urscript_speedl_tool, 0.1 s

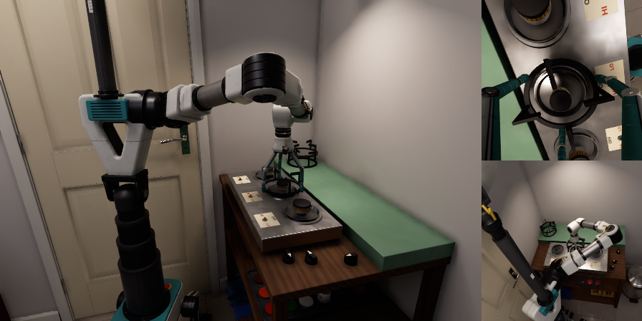R 150 441 985, -1 100 1, -85 -1 53, 152, tips 0 -83 199, 70 42 199, -71 43 200. Base. Camera 1335, -1 32 95, 100 3 0

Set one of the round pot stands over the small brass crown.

speedl(in_tool([0.000, 0.000, 0.000, 0.00, 0.00, 0.00]), a=5)
rq_move(55)
set_thumb([0.000, 0.000, 0.000])
set_index([0.000, 0.000, 0.000])
set_middle([0.000, 0.000, 0.000])
set_base([0.000, 0.000, 0.00])
